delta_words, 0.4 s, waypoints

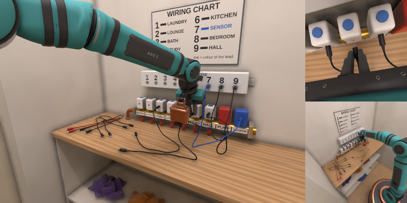R 178 237 722, 24 88 40, 86 0 -51, 12. Camera 366, -1 25 97, 100 2 0

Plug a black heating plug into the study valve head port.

R right 2 away 7 close 12
